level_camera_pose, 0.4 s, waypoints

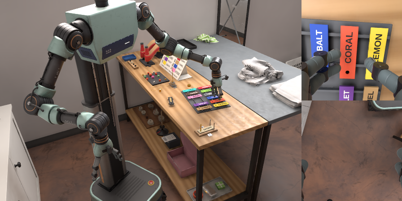R -248 830 845, 0 100 0, 61 0 80, 126, tips 0 -75 146, 12 74 147, -12 74 147. L 382 921 1538, 11 99 1, 26 -2 -97, 34, tips 0 27 145, 12 -24 147, -12 -24 146. Base. Camera 976, -4 51 86, 100 7 0
R438708461500600500561500580126t500500500i500500500m500500500 L595730634511599501526498403034t500500500i500500500m500500500 B500500500

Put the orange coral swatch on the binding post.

L596732636500600500526500403033i500499500m500499500
